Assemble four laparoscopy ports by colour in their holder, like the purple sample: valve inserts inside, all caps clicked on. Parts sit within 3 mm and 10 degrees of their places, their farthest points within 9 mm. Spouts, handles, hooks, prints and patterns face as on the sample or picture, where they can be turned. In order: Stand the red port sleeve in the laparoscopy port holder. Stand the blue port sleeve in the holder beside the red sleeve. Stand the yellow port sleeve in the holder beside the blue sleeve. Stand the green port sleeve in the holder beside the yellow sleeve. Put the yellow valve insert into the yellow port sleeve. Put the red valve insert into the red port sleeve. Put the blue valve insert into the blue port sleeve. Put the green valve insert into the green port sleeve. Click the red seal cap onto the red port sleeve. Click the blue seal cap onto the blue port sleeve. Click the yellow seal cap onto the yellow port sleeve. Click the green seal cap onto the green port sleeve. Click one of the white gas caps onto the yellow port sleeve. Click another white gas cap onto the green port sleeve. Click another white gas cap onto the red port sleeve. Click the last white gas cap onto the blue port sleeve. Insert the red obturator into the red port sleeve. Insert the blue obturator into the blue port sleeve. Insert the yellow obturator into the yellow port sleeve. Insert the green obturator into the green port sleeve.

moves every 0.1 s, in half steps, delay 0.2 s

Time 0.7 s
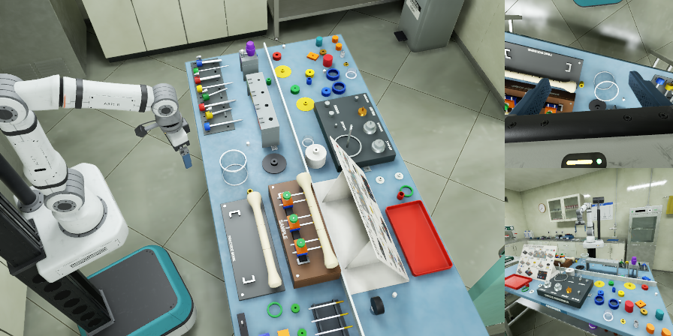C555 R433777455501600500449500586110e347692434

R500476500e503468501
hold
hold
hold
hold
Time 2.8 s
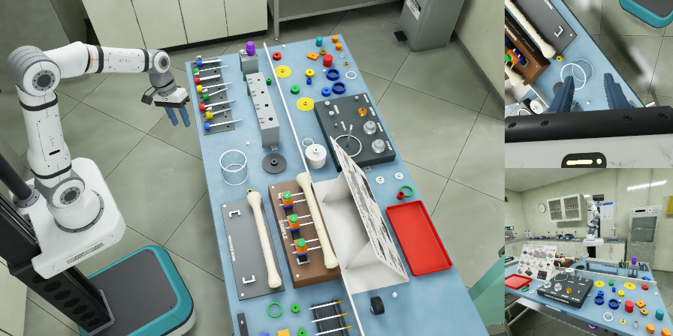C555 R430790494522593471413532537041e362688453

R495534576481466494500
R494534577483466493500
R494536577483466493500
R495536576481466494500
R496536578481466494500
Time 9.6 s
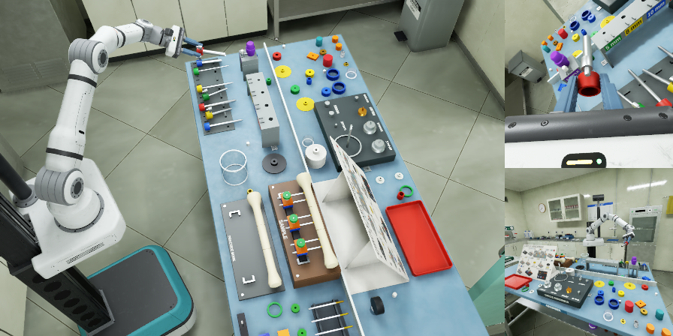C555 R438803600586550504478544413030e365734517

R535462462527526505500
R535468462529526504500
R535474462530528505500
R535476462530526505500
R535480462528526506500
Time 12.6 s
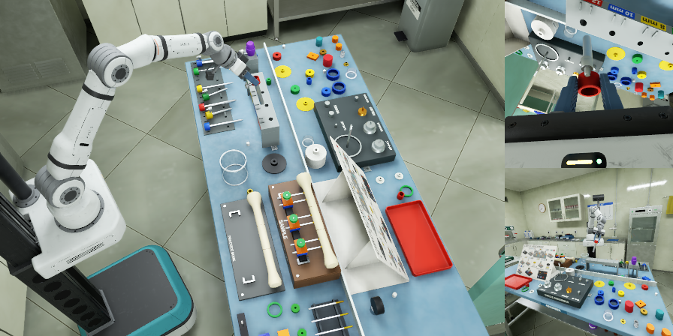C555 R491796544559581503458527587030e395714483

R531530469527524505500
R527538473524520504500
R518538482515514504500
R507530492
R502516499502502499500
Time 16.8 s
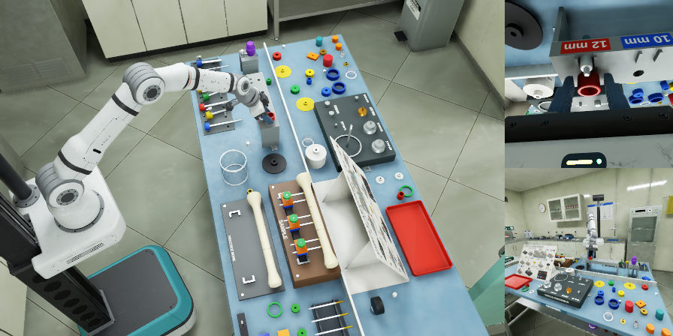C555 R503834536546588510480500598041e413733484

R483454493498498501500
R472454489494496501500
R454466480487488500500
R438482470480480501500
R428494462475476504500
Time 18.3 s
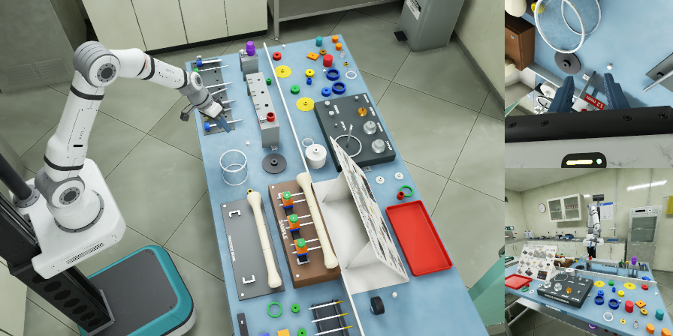C555 R458823513543589486437541565041e387705476

R423496458472474503500
R424496460472474503500
R424496460472474503500
R426496459472476503500
R426496459472476503500
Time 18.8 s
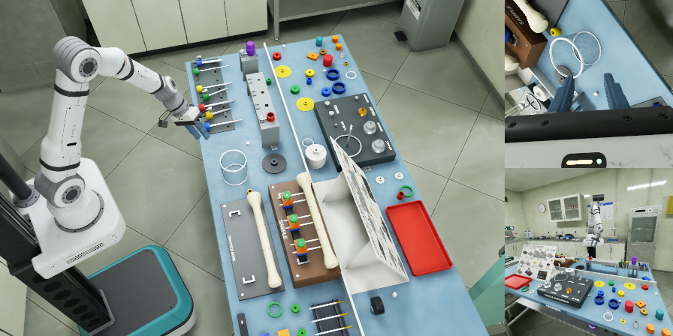C555 R439822502547585475424553536041e376699474

R432496462475478504500
R442496469478480504500
R458498478484486504500
R473498487489492501500
R487500493496496500500
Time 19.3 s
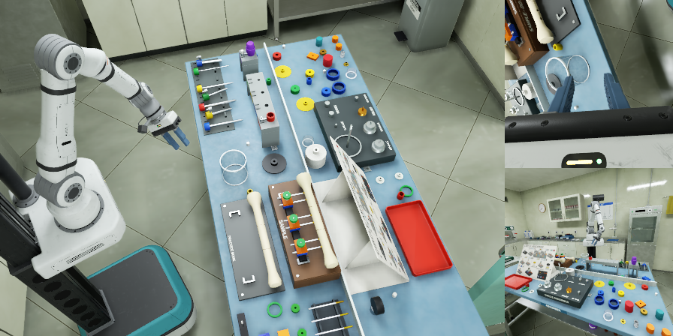C555 R423822494550580467418556512041e369696473

hold
hold
hold
B500500501
B504500508
B511500521
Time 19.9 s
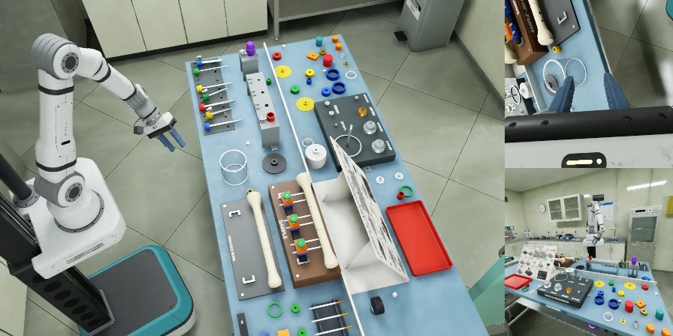C555 R421822493551579466418556508041e367695473

R501500502 B519501540
B526501560
R499500503 B532502577
R499500503 B537504590
B540505600
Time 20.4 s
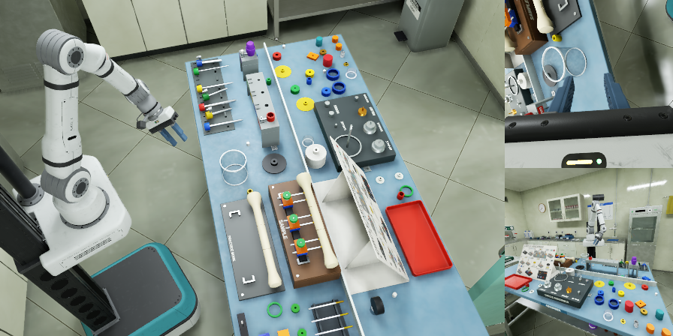C555 R422822501553579469417556503041e370695478

R498500501 B541506605
B541508603
B538510592
B531509576
B522510555
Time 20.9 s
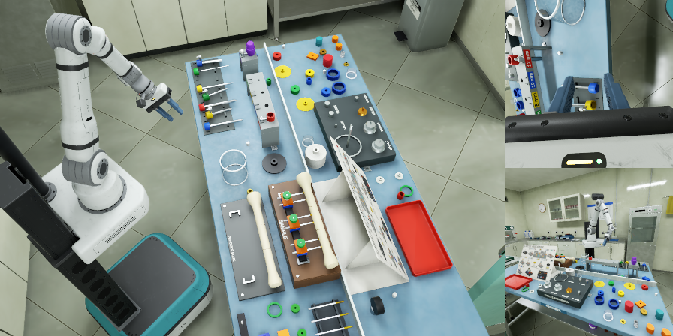C555 R414821537560579486420556479041e370695502

B514514523
R501502502 B506516503
R504500498
hold
hold
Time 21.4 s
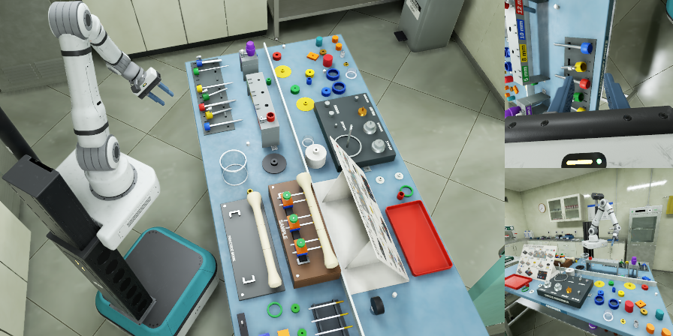C555 R406822552561579495424556467041e368695508

hold
hold
hold
hold
R503500514497498499500 B500500500
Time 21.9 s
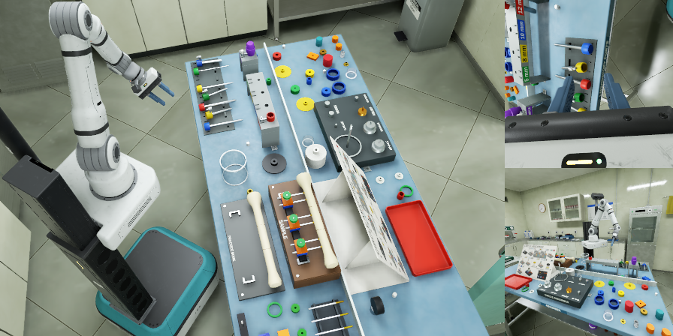C555 R406822552561579495424556467041e369695508

R507500532495494498500
R513502558491490496500
R519502578488488495500
R520502595486486494500
R523502605485484492500
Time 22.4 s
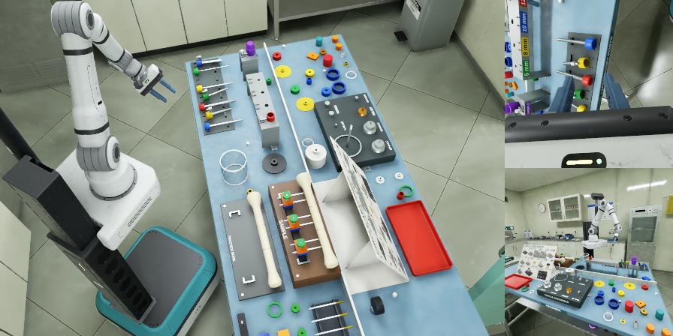C555 R408822560563578494427556461041e369699515

R524504606485482492500
R524506606483480493500
R522508607482480491500
R522510607481478489500
R520514608479476490500
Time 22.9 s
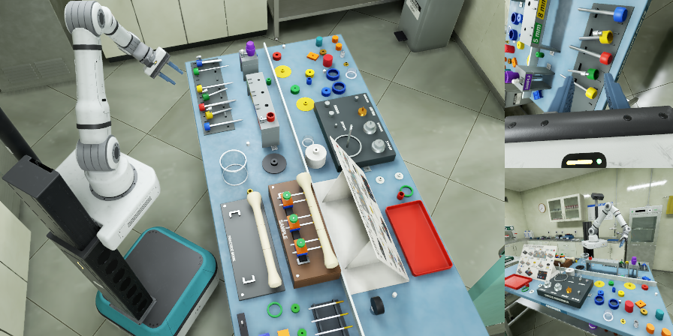C555 R413822584568573493436553445041e370709528

R520516606477474489500
R518520603477474489500
R515524598477474489500
R512528588477474489500
R511530580476472487500
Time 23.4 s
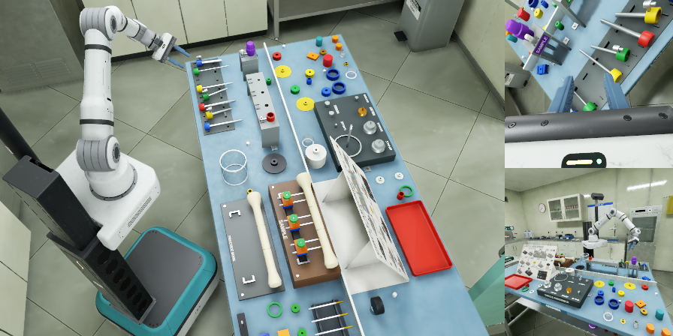C555 R419826611575566493454545423041e371728545

R509532572476472487500
R506534566476472487500
R503536559477472489500
R501540551477472489500
R497542544477474489500
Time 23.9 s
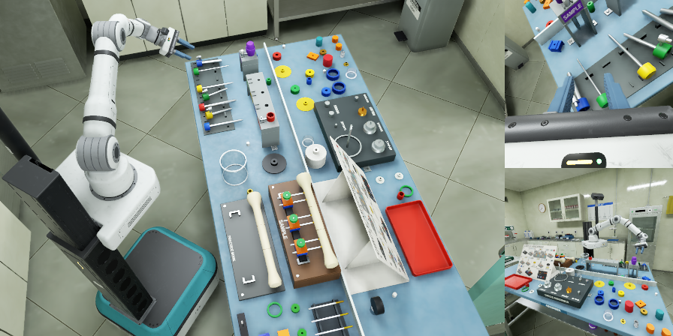C555 R422835633583556499480527406041e370753557

R496544538476474487500
R495542531477474489500
R495540525479476490500
R495530516486482494500
R496520509491488496500
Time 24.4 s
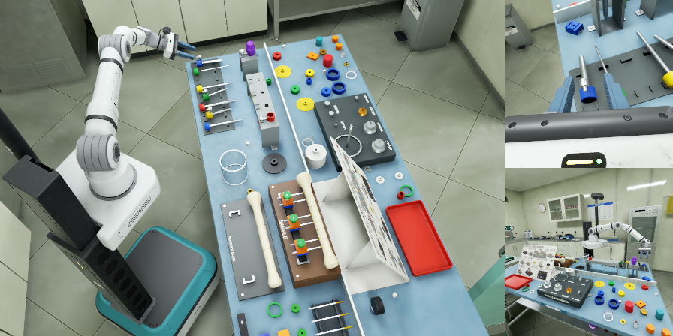C555 R421846643587549507504507400041e368769561

R499508503
R500502500
R500500500500500500500
hold
hold
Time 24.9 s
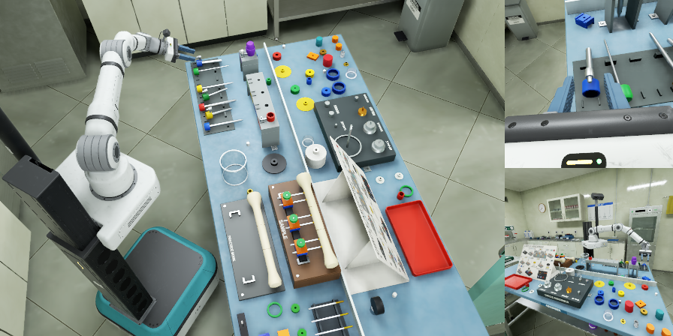C555 R420850645588547510511501401041e368772561

R504512500
R511526499
R518542500
R522548500
R519540502
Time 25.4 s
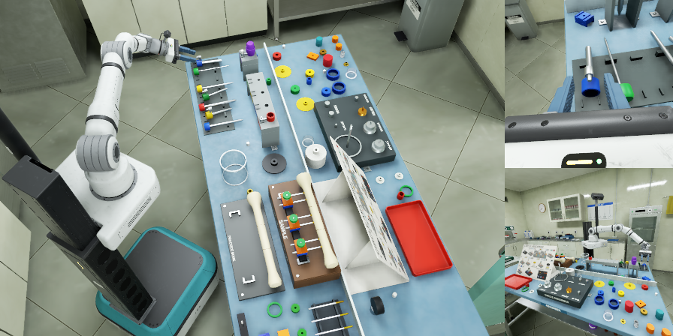C555 R422853645588547510511501401041e369776562

R512524501
R504510500
R502504499
hold
hold
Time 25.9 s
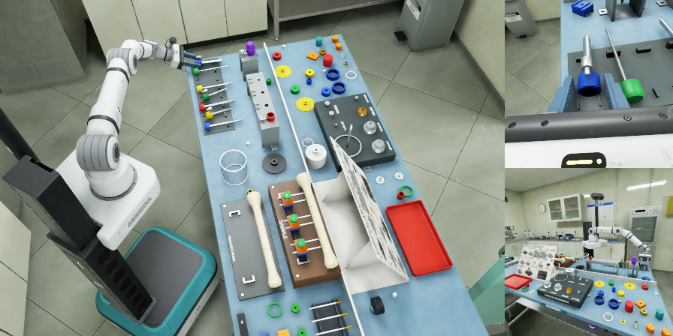C555 R425860645588547510511501401041e370782562

R500500500500500500460
hold
hold
hold
hold
hold
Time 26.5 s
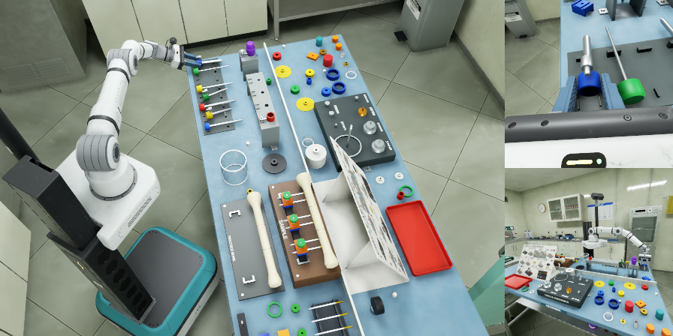C555 R425861645588547510511501401030e370783562

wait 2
R492484497
R485464496
R482436491505506502500
R487422484513512503500
R506422477521518505500
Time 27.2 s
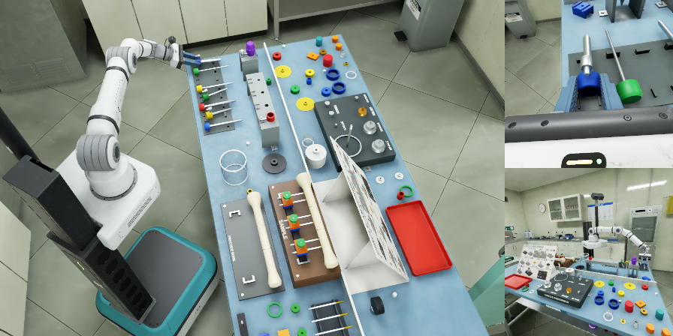C555 R423856645588547510511501401030e369776562

R523434471525522505500
R538448468530526505500
R542460468530526507500
R545466469530526507500
R545468469530528507500
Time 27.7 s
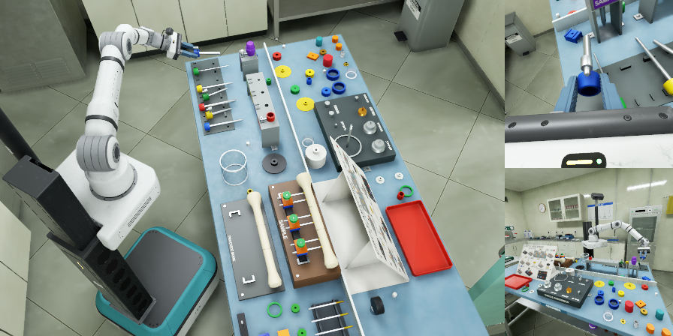C555 R427840638587549504493522403030e373758558

R544470467530528505500
R543470465528526506500
R541470466528526506500
R541470466530526507500
R540472464530526507500
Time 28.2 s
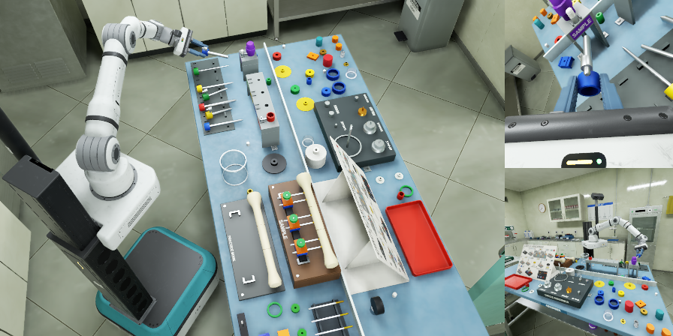C555 R439832630584554498469545416030e380747554

R542472463530526505500
R539474462530528505500
R539476462528528506500
R538474463528526506500
R539474461530526505500
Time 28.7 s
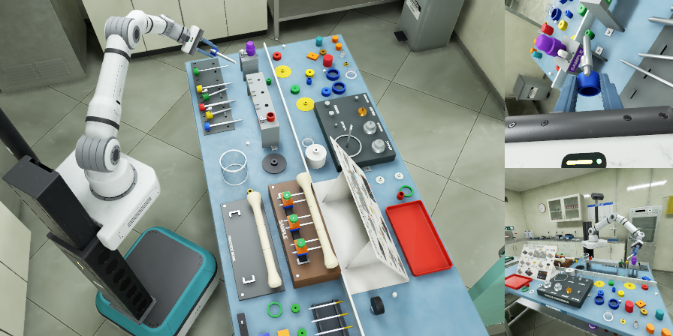C555 R449825621580560494449562441030e387738548

R538476459530526505500
R536478460530526507500
R536478460530528505500
R536478460530528505500
R535478458528528506500
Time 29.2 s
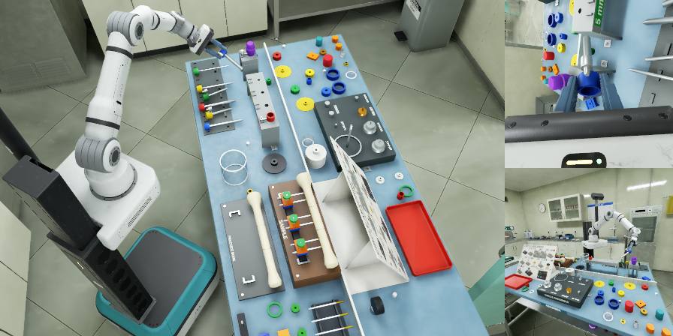C555 R459819610575566493435571472030e392728541

R535478458528526506500
R532480457530526505500
R534482456530528505500
R534480456530528505500
R534482456528528506500
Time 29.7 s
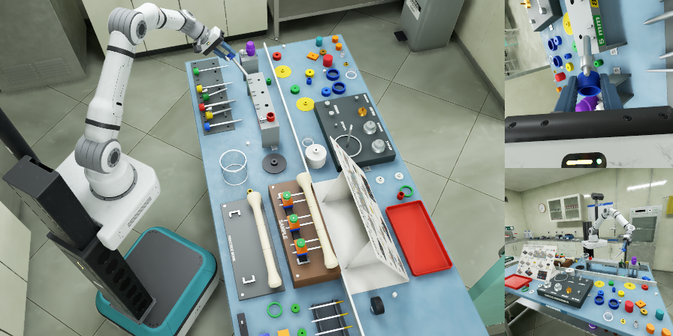C555 R467815601570571493429570504030e397721534

R531482455527528505500
R531482455529528504500
R530484454530526505500
R532484453530526505500
R530484452529528504500
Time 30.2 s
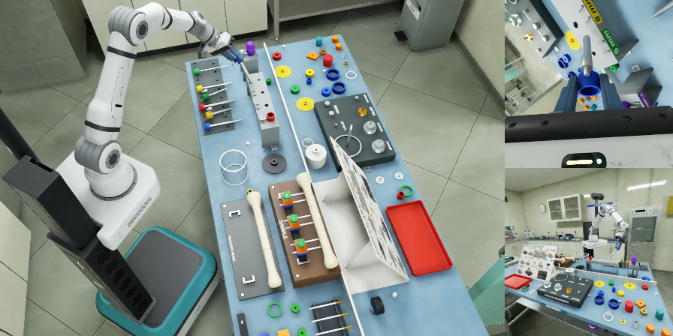C555 R477810588565576496432560542030e402713523

R530486452527528505500
R530484452528528506500
R530486452528528506500
R529486450529528504500
R529486450529528504500
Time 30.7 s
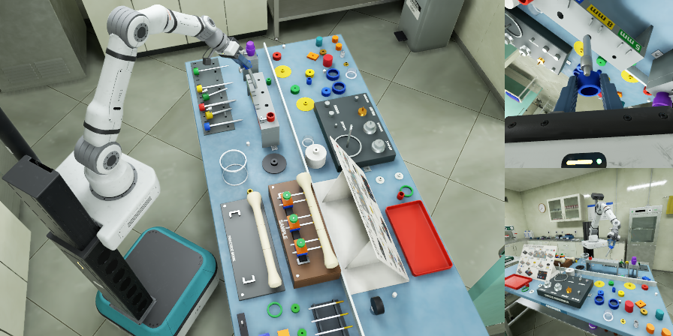C555 R484806576560580501443542571030e405707513

R529488450528528506500
R529488450528528506500
R528490448527528505500
R526492449527528505500
R525502452527526505500
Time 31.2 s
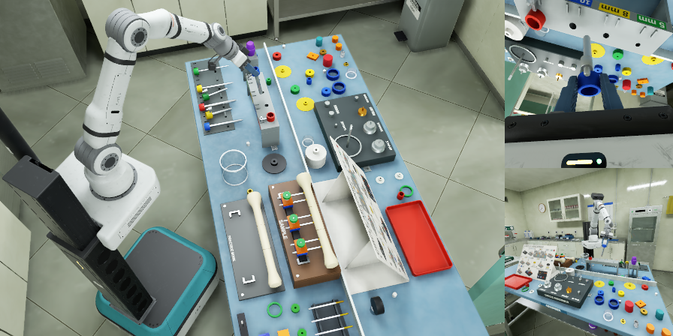C555 R492803563558581507463519591030e407702503

R522516458524524504500
R514524471515516504500
R504524487
R501514497502502499500
hold
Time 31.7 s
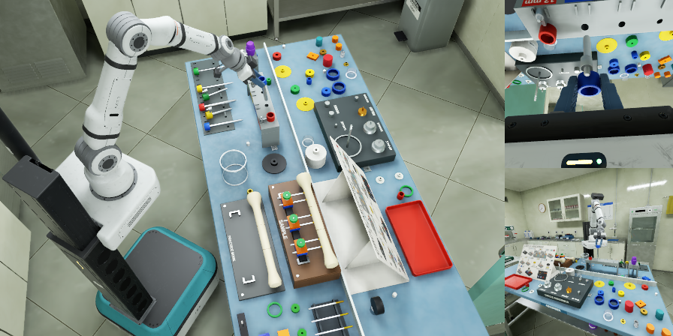C555 R497806553556582511480500598030e410701499

R500500500500500500500
hold
hold
R500512500
R499524498
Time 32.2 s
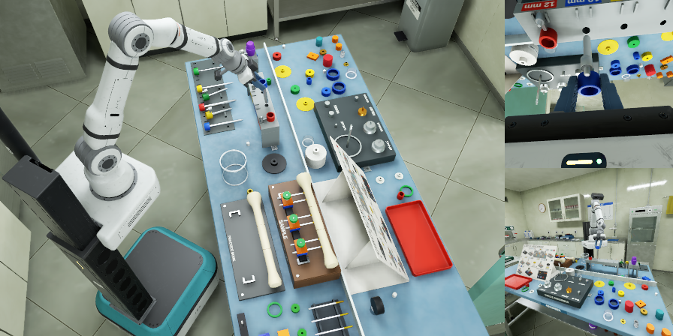C555 R497808553557582511481500598030e410702499

R499526498
R498516501
R496506500501500502500
R496502497
R505504497499500507500
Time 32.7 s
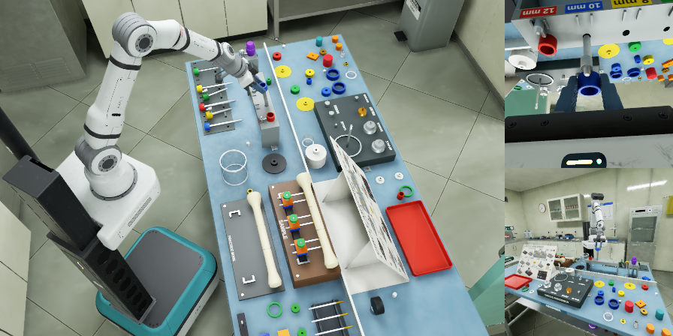C555 R497812553557582511481500598030e412703501

R512508501497500513500
R508506503496500511500
R503502501
hold
hold
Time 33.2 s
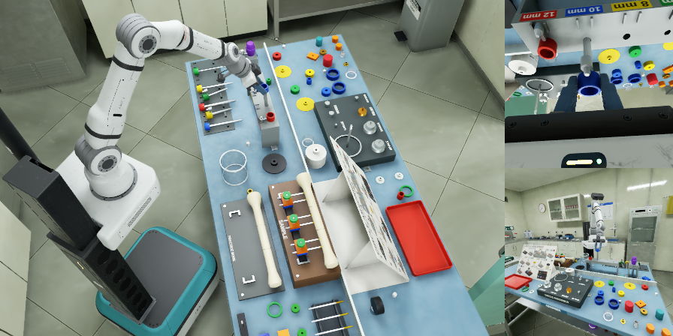C555 R498814553551586510481500598030e414705501

R504514500500500504500
R508530503499500507500
R507552501499500507500
R505564502500500504500
R502570499499500503500
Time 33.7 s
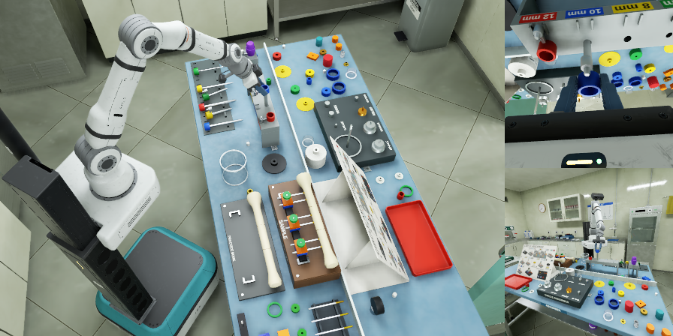C555 R499816553549587510481500598030e416706502

R500568500
R498552501
R498530501
R499512498
R499504498501500502511
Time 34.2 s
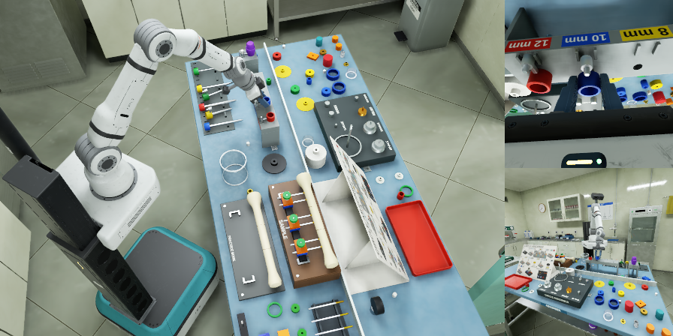C555 R500833553547588509481500598030e423715508

R500502500
R500502500500500500500
hold
hold
hold
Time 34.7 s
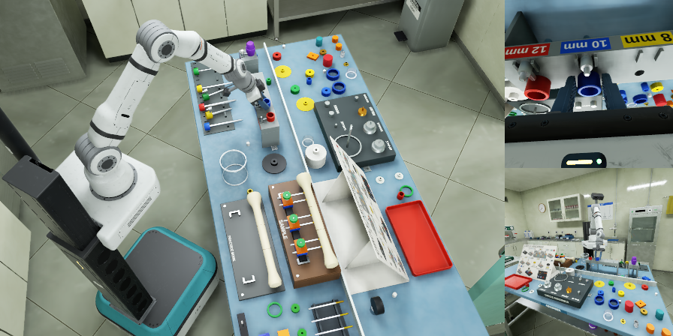C555 R500835553546588509481500598040e424716508

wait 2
R496482500
R490464498
R486452498497496499500
R481456498493492499500
R478468500484482499500
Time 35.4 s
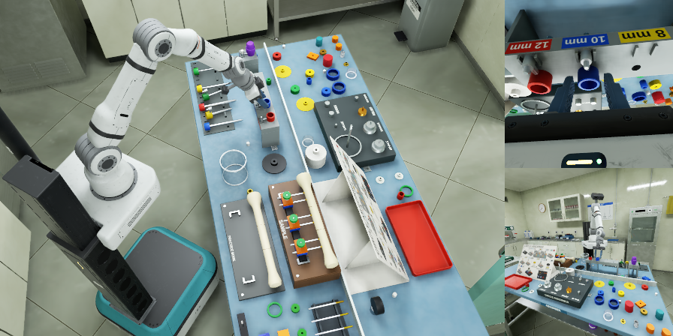C555 R499830553547588509481500598041e422714507

R475482499477476498500
R473492500472472498500
R473498500472470498500
R475500499472470498500
R475500499473470495500
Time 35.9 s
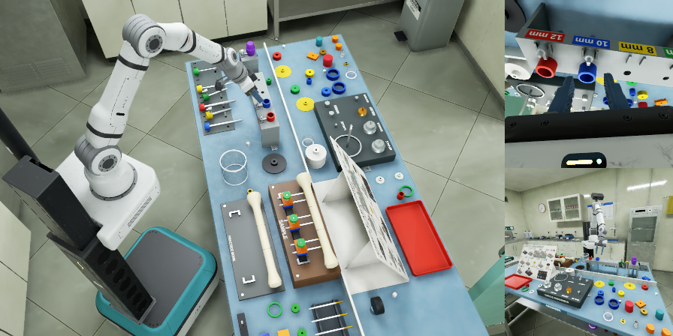C555 R492825553547588502460519590041e415709507

R476498501473470495500
R474500502474472497500
R474500502472472498500
R476500501471470496500
R476500501473470495500
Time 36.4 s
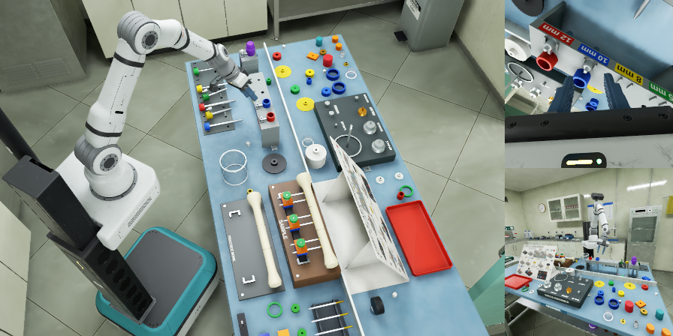C555 R486825553550587494442538572041e412708509

R476502501473470495500
R474502502474470497500
R474502502474472497500
R474502502475472495500
R476504501475470495500
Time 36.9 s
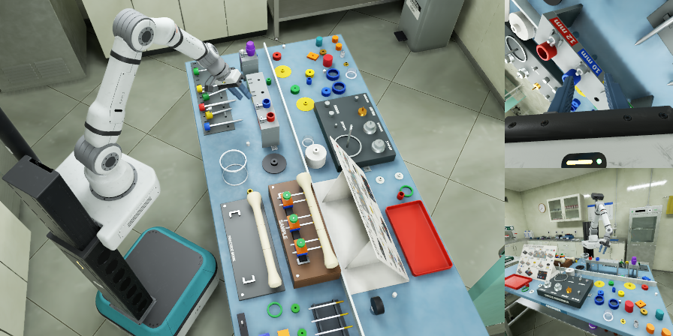C555 R479825554555582487427556540041e408708513

R477504503473470495500
R477504503473470495500
R475504504475470495500
R475504504475470495500
R475504504474470493500
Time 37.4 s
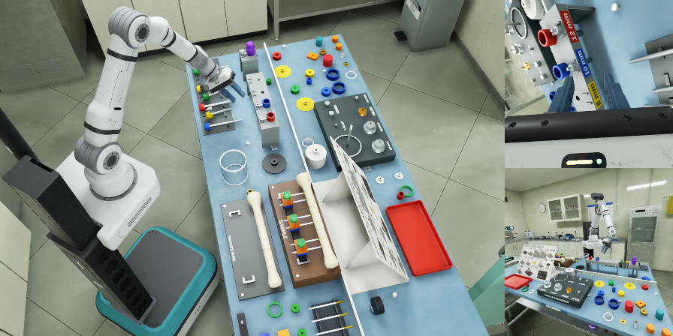C555 R473826555562577484424564509041e405709516

R477504503474470493500
R475506504475470495500
R475506504475470495500
R475508504474470493500
R475508504476470492500
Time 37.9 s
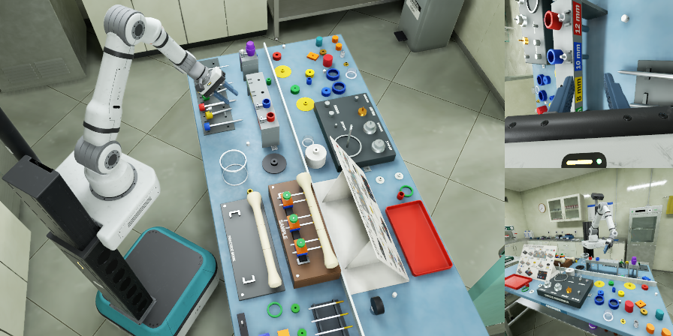C555 R466827556571569486431566470041e400710520

R475508504476470492500
R476508505476470492500
R476510505476470492500
R474510506476468492500
R474510506476468492500
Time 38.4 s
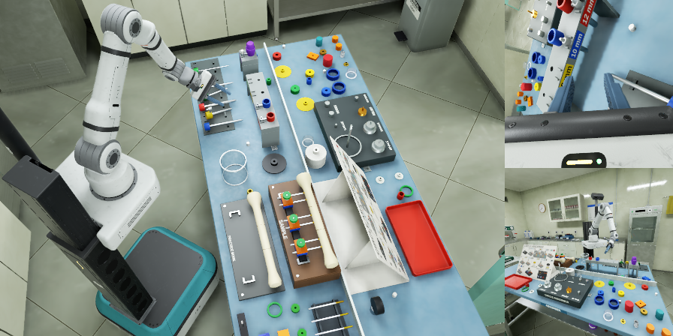C555 R460830557579561492448560440041e396711524

R474510506476470492500
R474512506476470492500
R474512506476468492500
R474512506478468491500
R474514506478468491500
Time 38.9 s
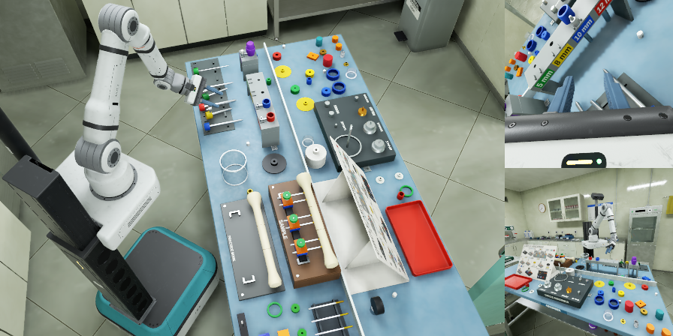C555 R454832559584554501469549418041e393713528

R474516506478468491500
R472516507478468491500
R472516507478468491500
R472516507478468491500
R472516507480468492500
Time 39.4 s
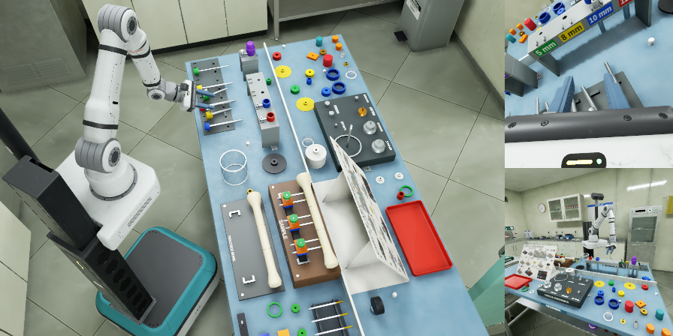C555 R446837561586549516501530405041e390718533

R472518507480468492500
R472522507478468491500
R472524507478468491500
R472534507480470492500
R476540505483472493500
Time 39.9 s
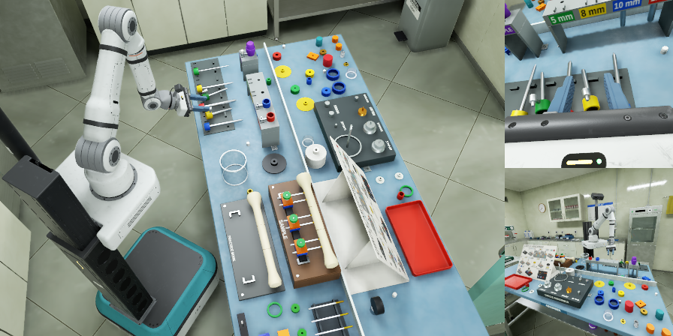C555 R440841563583546530528512405041e389721537

R484540504489482496500
R494530501495492498500
R498516501
hold
hold
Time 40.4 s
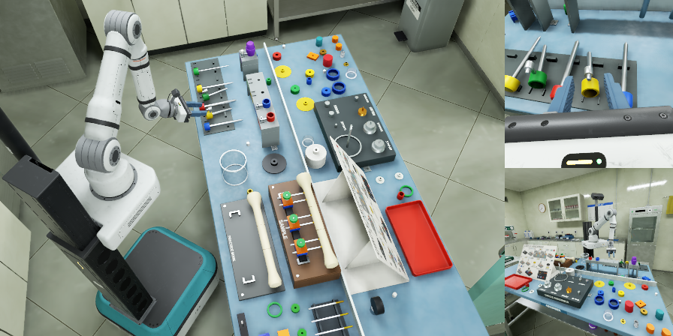C555 R436850564580547538543500410041e389729543

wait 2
R505510502496500506500
R512524505495502512500
R518538509494504514500
R521546510495502512500
R517540507
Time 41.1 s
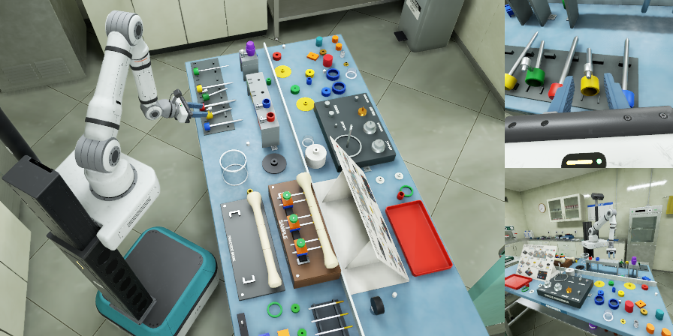C555 R437852564578550537543500410041e391730543

R511528504
R505514502
hold
hold
R500500500500500500460
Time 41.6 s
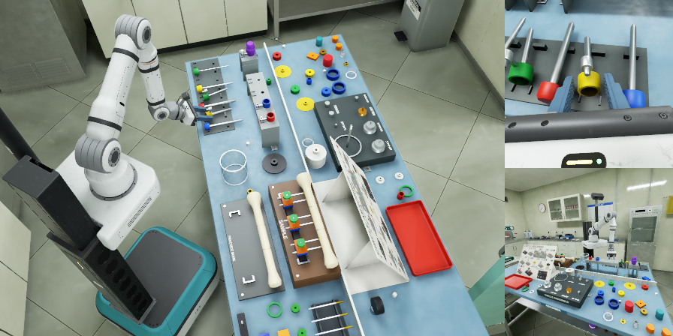C555 R440861566576555535542500409041e396736545

hold
R500502500
hold
hold
hold
hold
